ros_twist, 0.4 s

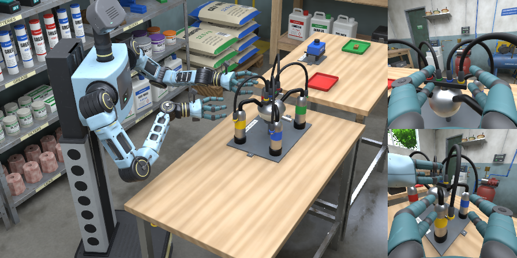R 494 46 206, 98 20 -2, 20 -98 8, 60, tips 18 -38 131, 19 38 131, -19 39 131, -19 -38 131. L 616 153 261, 97 -26 0, -26 -97 -5, 61, tips 19 38 131, 19 -39 131, -19 -43 131, -19 38 131. Base. Camera 608 -1632 1179, -12 84 -54, 99 11 -5

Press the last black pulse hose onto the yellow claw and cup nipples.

right_twist: {linear: {x: -0.057, y: -0.009, z: 0.044}, angular: {x: 0.00, y: 0.00, z: 0.00}}
right_gripper: {position: 0.061}
right_thumb: {thumb_x: 0.000, thumb_y: 0.000, thumb_z: 0.000}
right_index: {index_x: 0.000, index_y: 0.000, index_z: 0.000}
right_middle: {middle_x: 0.000, middle_y: 0.000, middle_z: 0.000}
right_ring: {ring_x: 0.000, ring_y: 0.000, ring_z: 0.000}
left_twist: {linear: {x: -0.046, y: 0.157, z: -0.003}, angular: {x: 0.00, y: 0.00, z: 0.00}}
left_gripper: {position: 0.060}
left_thumb: {thumb_x: 0.000, thumb_y: 0.000, thumb_z: 0.000}
left_index: {index_x: 0.000, index_y: 0.000, index_z: 0.000}
left_middle: {middle_x: 0.000, middle_y: 0.004, middle_z: 0.001}
left_ring: {ring_x: 0.000, ring_y: 0.000, ring_z: 0.000}
cmd_vel: {linear: {x: 0.000, y: 0.000}, angular: {z: -0.002}}
